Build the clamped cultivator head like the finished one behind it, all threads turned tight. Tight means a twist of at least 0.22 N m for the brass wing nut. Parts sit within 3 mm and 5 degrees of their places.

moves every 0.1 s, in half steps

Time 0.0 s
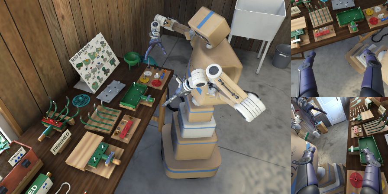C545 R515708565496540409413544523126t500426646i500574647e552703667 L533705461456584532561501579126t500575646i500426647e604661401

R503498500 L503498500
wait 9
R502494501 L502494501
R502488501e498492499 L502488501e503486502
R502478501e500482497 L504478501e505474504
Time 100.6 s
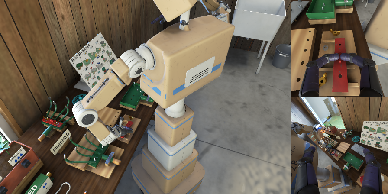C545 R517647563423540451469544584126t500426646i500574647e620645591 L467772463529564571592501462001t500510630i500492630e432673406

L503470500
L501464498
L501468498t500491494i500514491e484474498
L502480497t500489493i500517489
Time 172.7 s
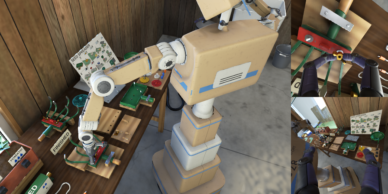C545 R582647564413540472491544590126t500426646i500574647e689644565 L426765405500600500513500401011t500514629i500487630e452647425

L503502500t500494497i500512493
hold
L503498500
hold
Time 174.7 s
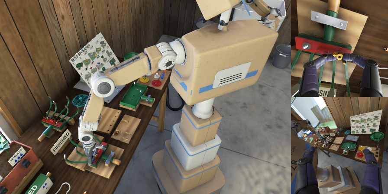C545 R582647564413540472491544590126t500426646i500574647e689644565 L426766405500600500482500402010t500514629i500487630e453648425

L507500500500612500500
L508502499500614500500
L507500498500616500500
L507500498500616500500
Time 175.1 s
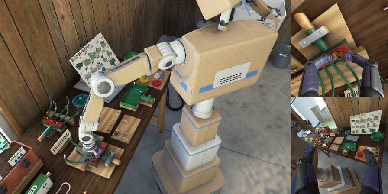C545 R582647564413540472491544590126t500426646i500574647e689644565 L427766405500600500417501444010t500514629i500487630e452648425

L507500498499614502500
L505498496499616502500
L505500496500616500500
L505500496500616500500
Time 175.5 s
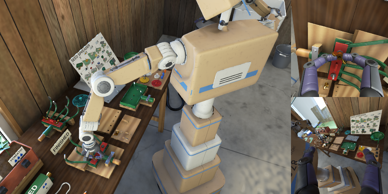C545 R582647564413540472491544590126t500426646i500574647e689644565 L427766405500600500402500521010t500514629i500487630e452648426

L504500495502616501500
L504500495502614501500
L502500497500616500500
L501498496500614500500
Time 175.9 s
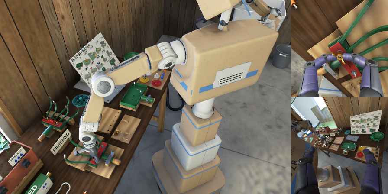C545 R582647564413540472491544590126t500426646i500574647e689644565 L427766405500600500449500586010t500514629i500487629e452649426

L501498496500612500500
L500500497502614501500
L500500497502614501500
L498500499502606501500
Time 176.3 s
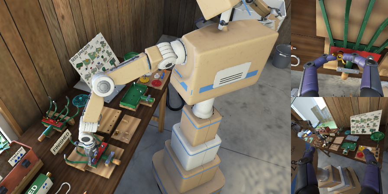C545 R582647564413540472491544590126t500426646i500574647e689644565 L427766405500600500527500596010t500514629i500487630e452650427

L500500500500568500500
hold
hold
hold
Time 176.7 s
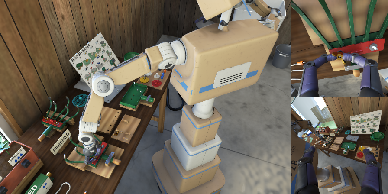C545 R582648564413540472491544590126t500426646i500574647e689644565 L427766405500600500555500584010t500514629i500487630e452650427

L501498498500500500500t500492496i500514492
Lt500501500i500501500
Lt500502500i500498500
Lt500502499i500497500
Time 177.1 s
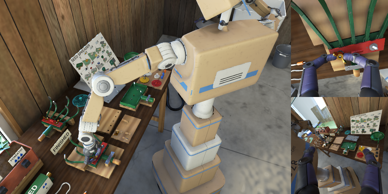C545 R582647564413540472491544590126t500426646i500574647e689644565 L427766404500600500555500583014t500517629i500486630e452650427

hold
hold
L503494500500474500500
L503490500502430501500e502484487
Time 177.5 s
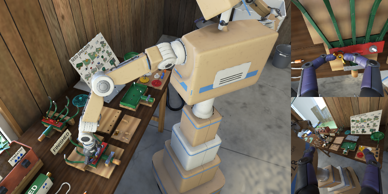C545 R582647564413540472491544590126t500426646i500574647e689644565 L427765405500600500543499590016t500517629i500484630e452649427

L502486501502398501500e502478484
L500482500500388500500i500499500
L502482501500386500500
L503482500500384500500t500500501
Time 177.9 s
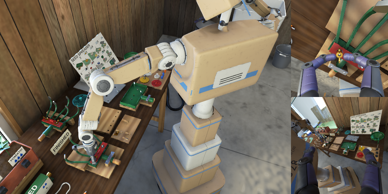C545 R582647564413540472491544590126t500426646i500574647e689645565 L427763405500600501466499594017t500517629i500484630e452645425

L501484498500386500500i500499501
L501484498500382500500
L501486498500384500500t500501501
L503492500500384500500
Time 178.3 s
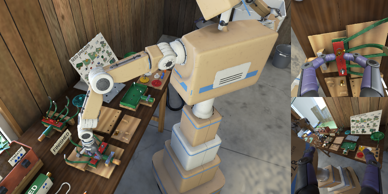C545 R582647564413540472491544590126t500426646i500574647e689645565 L427760405500600500408499539018t500518630i500483631e452642424

L504496498500384500500
L503496500500382500500
L502496497500382500500
L503498500500384500500
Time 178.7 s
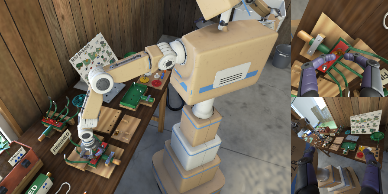C545 R582647564413540472491544590126t500426646i500574647e689645565 L427760405500600500409500458019t500518630i500483631e452641424

L503500500500384500500
L503504500500386500500
L501508498500384500500
L501512498500384500500
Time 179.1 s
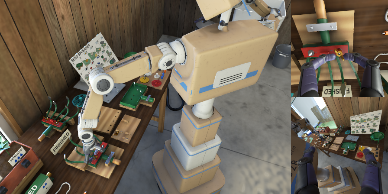C545 R582647564413540472491544590126t500426646i500574647e689645565 L427762405500600499470500405019t500518630i500483631e452643424

L503512500500434500500
L503508500500528500500
L504502498500596500500
L501498498502622501500
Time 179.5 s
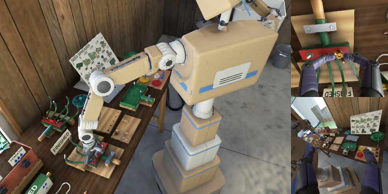C545 R582647564413540472491544590126t500426646i500574647e689645565 L427764405501600500448500415019t500518630i500483631e452646424

L501498498502626501500
L503498500500628500500
L503496500499626502500
L501496498500626500500
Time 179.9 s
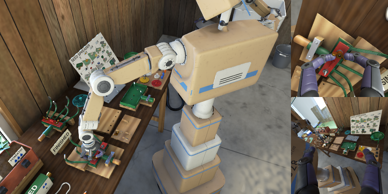C545 R582647564413540472491544590126t500426646i500574647e689645565 L427764405500600500401500488019t500519630i500483631e452645424

L502498497500624500500
L504498498500626500500
L503496500500628500500t500499500
L501496498500628500500
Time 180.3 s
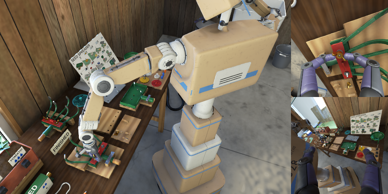C545 R582647564413540472491544590126t500426646i500574647e689645565 L427764405500600500428500570019t500518631i500482631e452646425

L501496498502628501500t500499499
L503496500502626501500
L503496500500628500500
L501498498500628500500i500500499
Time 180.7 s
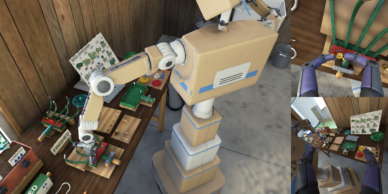C545 R582647564413540472491544590126t500426646i500574647e689645565 L427764405500600500511500599019t500518630i500482631e452646425

L501496498500572500500
L503492500500476500500
L503488500500404500500
L502488497500376500500
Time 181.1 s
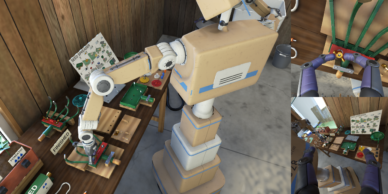C545 R582647564413540472491544590126t500426646i500574647e689645565 L427763405500600500489500599019t500518630i500482630e452645424

L502488497500374500500
L503488500500372500500i500500501
L503488500500376500500
L503488500499374502500
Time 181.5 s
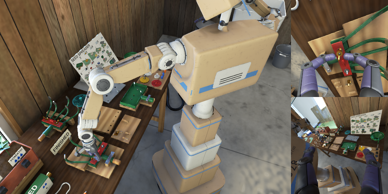C545 R582647564413540472491544590126t500426646i500574647e689645565 L427761405500600500416500554019t500518629i500482631e452643424

L503490500499374502500t500500501
L503494500500372500500
L503496500502374501500
L503498500502372501500
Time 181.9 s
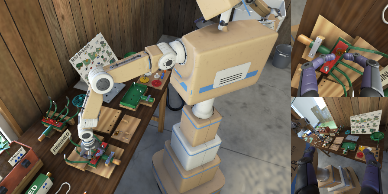C545 R582647564413540472491544590126t500426646i500574647e689645565 L427760405499600500406499467019t500518630i500482631e452641424

L501498498500374500500
L503498500500374500500
L503500500500376500500
L503504500500374500500
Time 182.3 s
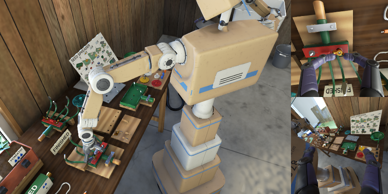C545 R582647564413540472491544590126t500426646i500574647e689645565 L427761405500600499466500406018t500517630i500483631e452642424

L502510497500374500500
L504514498500372500500t500501500
L501512498500426500500
L503506500500524500500
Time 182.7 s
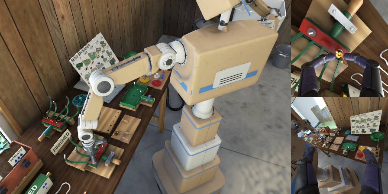C545 R582647564413540472491544590126t500426646i500574647e689645565 L427764405501600500530499405019t500518630i500483631e452645424

L503502500502596501500
L503498500502622501500
L502498497500622500500
L501496498500624500500e497504508
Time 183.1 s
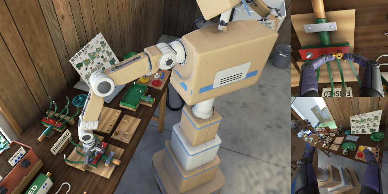C545 R582647564413540472491544590126t500426646i500574647e689645565 L427764405500600500449500414019t500518630i500482631e453646424

L503496500500626500500
L503496500500626500500i500501499
L504498498500626500500
L503498500500626500500
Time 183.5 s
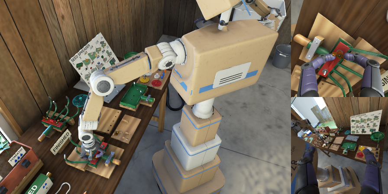C545 R582647564413540472491544590126t500426646i500574647e689644565 L427764405500600500401500486020t500518630i500482631e452646425

L503498500502624501500
L501496498502626501500
L501496498500626500500
L503496500500624500500t500499500
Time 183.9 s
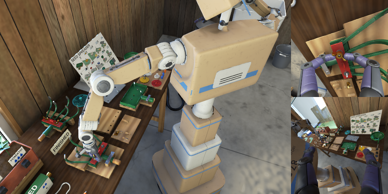C545 R582647564413540472491544590126t500426646i500574647e689644565 L427764405500600500428500569020t500518630i500482631e452646425

L504496498500622500500
L501498498500624500500
L501498498500628500500t500499500
L503496500502626501500
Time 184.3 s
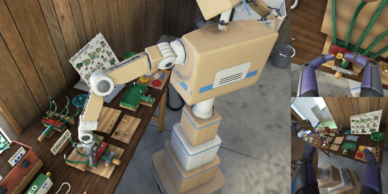C545 R582647564413540472491544590126t500426646i500574647e689644565 L427764405500600500506500600019t500518630i500482630e452647426

L503496500502598501500i500501500
L501496498500554500500
hold
hold
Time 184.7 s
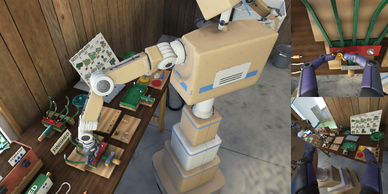C545 R582647564413540472491544590126t500426646i500574647e689644565 L427764405500600500540500592019t500518630i500482631e452647426

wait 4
L502496497i500501499
Lt500499499
hold
hold
L501496498500504500500
L501496498500500500500
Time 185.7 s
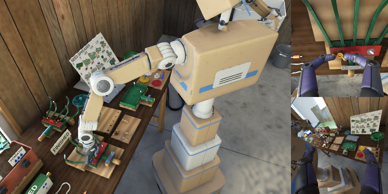C545 R582647564413540472491544590126t500426646i500574647e689644565 L427764405500600500540500591019t500518630i500483630e452647426

L504494498500456500500
L504490498502406501500
L504488498502380501500
L503488500500376500500i500500501
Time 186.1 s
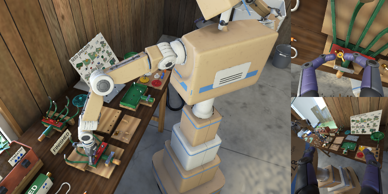C545 R582647564413540472491544590126t500426646i500574647e689644565 L427763405500600501489499599017t500517630i500483630e452645425

L503488500500374500500t500501501i500499501
L503488500500374500500
L503488500500376500500
L502488497500372500500
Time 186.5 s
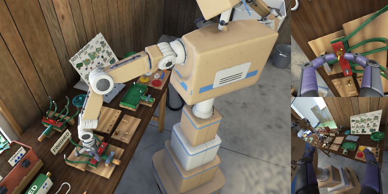C545 R582648564413540472491544590126t500426646i500574647e689644565 L427761405500600500416500554019t500518630i500483631e452643424

L503492500500372500500
L503496500500374500500
L503496500500376500500
L503496500500372500500
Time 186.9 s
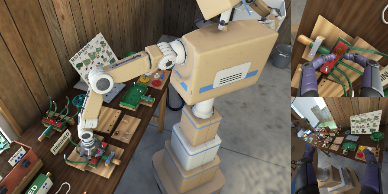C545 R582647564413540472491544590126t500426646i500574647e689644565 L427760405500600500406500466019t500518630i500482631e452642424

L503498500500376500500
L503498500500372500500
L501502498500374500500
L501506498500374500500
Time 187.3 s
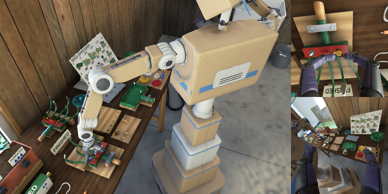C545 R582647564413540472491544590126t500426646i500574647e689644565 L427760405500600499468499405019t500518630i500482631e452642424

L503512500500376500500
L504512498499392502500
L503508500500474503500
L503504500502562501500
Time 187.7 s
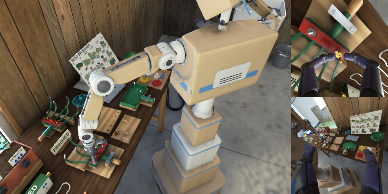C545 R582647564413540472491544590126t500426646i500574647e689644565 L427763405500600499529499404019t500518630i500482631e452645424

L501500498500612500500
L501498498500624500500
L501498498500626500500
L503498500500624500500
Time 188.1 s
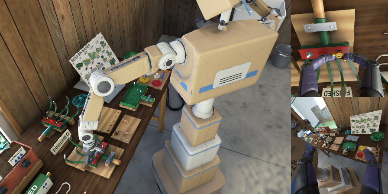C545 R582647564413540472491544590126t500426646i500574647e689644565 L426764405500600500449500414020t500518630i500482631e452646424

L504498498500624500500
L504496498500626500500
L504496498500624500500t500500499
L504496498500624500500i500501499
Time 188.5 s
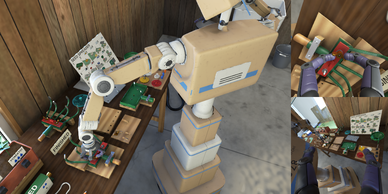C545 R582647564413540472491544590126t500426646i500574647e689644565 L427764405500600500401500485020t500519630i500482631e452646424

L502498497500626500500
L501498498500626500500t500499500
L501496498502624501500
L501496498502624501500i500501500
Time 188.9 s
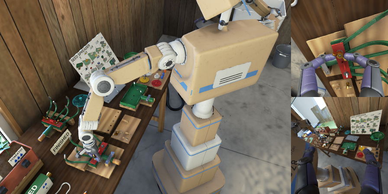C545 R582647564413540472491544590126t500426646i500574647e689644565 L427764405500600500426500567019t500519630i500482630e452646425

L504496498500624500500
L503496500500622500500
L503498500500622500500
L503496500500608500500
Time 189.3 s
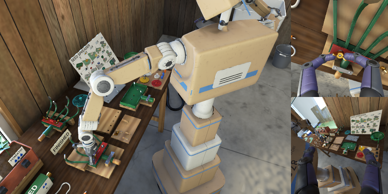C545 R582647564413540472491544590126t500426646i500574647e689644565 L427764405500600500505500600019t500519630i500483631e452646425

L504494498500524500500t500498499
L504490498502434501500
L504488498502386501500
L501488498500374500500i500499500
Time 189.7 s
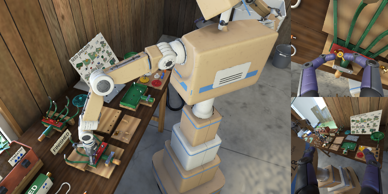C545 R582647564413540472491544590126t500426646i500574647e689644565 L427763405500600501483499599017t500517630i500483631e452645424

L501488498500372500500t500501500
L502488501500372500500
L503488500500374500500
L501490498500376500500
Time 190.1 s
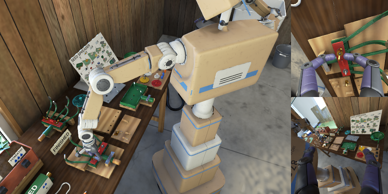C545 R582648564413540472491544590126t500426646i500574647e689644565 L427761405500600500412500548019t500518630i500482631e452642424

L503492500500374500500
L503496500500372500500
L503496500500374500500
L503496500500376500500
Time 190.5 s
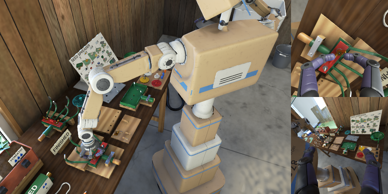C545 R582647564413540472491544590126t500426646i500574647e689644565 L427760405500600500408500461019t500518630i500482631e452642424

L503496500500374500500
L502498497499376502500
L501502498499376502500
L503508500500376500500
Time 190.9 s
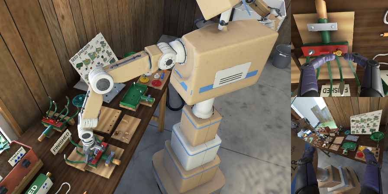C545 R582647564413540472491544590126t500426646i500574647e689644565 L427761405500600499472499404019t500518630i500482631e452642424

L503512500500372500500
L503512500502390501500
L501508498502474501500
L504506498500564500500
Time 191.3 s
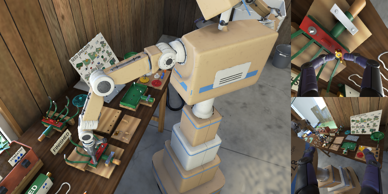C545 R582647564413540472491544590126t500426646i500574647e689644565 L427764405500600500534500406019t500518630i500482631e453645424

L501500498500612500500
L501498498500626500500
L503496500500626500500
L503496500500626500500
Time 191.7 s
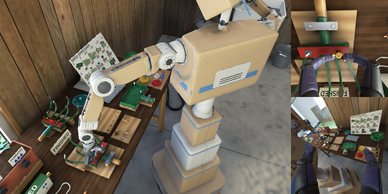C545 R582647564413540472491544590126t500426646i500574647e689644565 L427764405500600500454500411019t500518630i500482631e453646424

L504496498500626500500i500501500e497502508
L504496498500624500500
L503496500500624500500
L502498497500624500500
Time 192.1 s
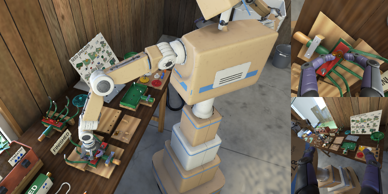C545 R582647564413540472491544590126t500426646i500574647e689644565 L427764405500600500402500480019t500518630i500482631e452646425

L502498497500626500500
L502498497500626500500
L502496497502628501500
L503496500502626501500
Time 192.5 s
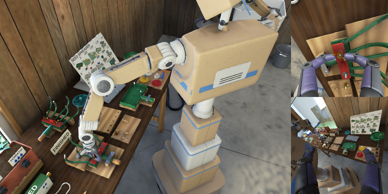C545 R582647564413540472491544590126t500426646i500574647e689644565 L427764405500600500423500564019t500518630i500482631e452646425

L503496500500624500500
L503498500500624500500
L503498500500626500500
L503496500500614500500t500499501
